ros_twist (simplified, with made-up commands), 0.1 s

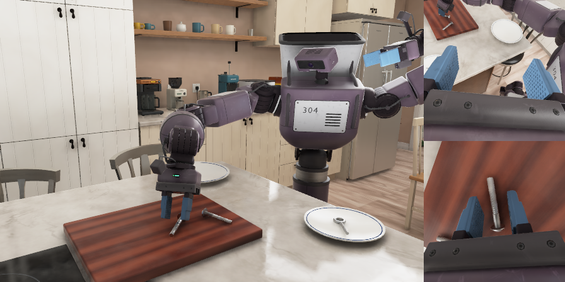R 857 -392 61, 46 0 -89, -5 -100 -2, 36. L 436 117 418, 17 -94 -31, -98 -17 -2, 94. Camera 1564 -174 405, -96 -18 -22, -18 98 0

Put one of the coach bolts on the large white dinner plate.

right_twist: {linear: {x: -0.001, y: -0.005, z: -0.042}, angular: {x: 0.00, y: 0.00, z: 0.00}}
right_gripper: {position: 0.036}
left_twist: {linear: {x: 0.000, y: 0.000, z: 0.000}, angular: {x: 0.00, y: 0.00, z: 0.00}}
left_gripper: {position: 0.094}
